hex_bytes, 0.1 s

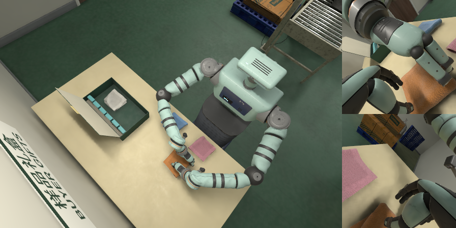R 185 1169 227, 1 100 0, 73 0 -69, 41, tips 12 13 104, 18 66 105, 3 66 105. L 131 1169 170, 0 100 0, 73 0 -69, 39, tips 13 -14 104, 18 -65 105, 4 -65 105. Base. Camera 1257, 7 91 41, 100 -7 0

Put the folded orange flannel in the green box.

8027ED8838008008007BB8008008008008008008008008008017E9885800800800817800800800800800800800800800800800800
